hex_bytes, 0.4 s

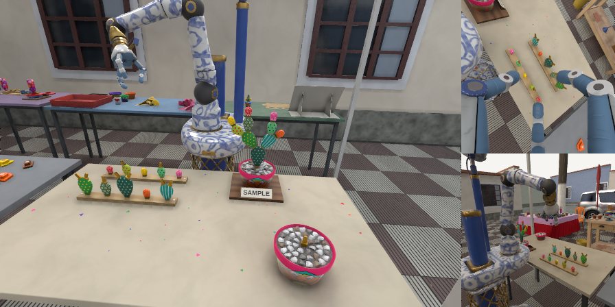R -388 115 924, 34 75 -57, -86 0 -52, 60, tips 0 -38 147, 33 19 147, -33 19 147. Base. Camera 506, 1 41 91, 100 -2 0

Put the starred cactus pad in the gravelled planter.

8B1A52CA4BE65CD3C4930800800800800800800800800800800800800
